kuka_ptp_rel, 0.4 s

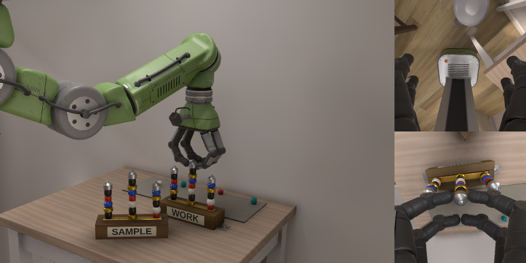R joints 60 -14 67 60 118 150 15, 285 -557 942, 0 0 -100, 73 68 0, 18, tips 18 -16 131, 18 17 130, -18 8 130, -18 -8 130. L joints -29 -12 83 42 119 149 -122, 459 -10 987, 0 0 -100, 0 -100 0, 126, tips 18 74 147, 18 -74 147, -18 -74 147, -18 74 147. Torso joints 753. Base. Camera -658 -377 1253, 96 -18 -23, -18 -98 3

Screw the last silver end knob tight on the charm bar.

R: PTP_REL {A1 -0.07, A2 0.01, A3 0.07, A4 -0.04, A5 -0.08, A6 0.08, A7 0.00}
R: GRIP(31.1)
R: SET_thumb({thumb_x 0.5, thumb_y -3.1, thumb_z 0.2})
R: SET_index({index_x 0.0, index_y 3.9, index_z 0.9})
R: SET_middle({middle_x 0.0, middle_y 10.4, middle_z 0.7})
R: SET_ring({ring_x 0.0, ring_y -10.1, ring_z 0.7})
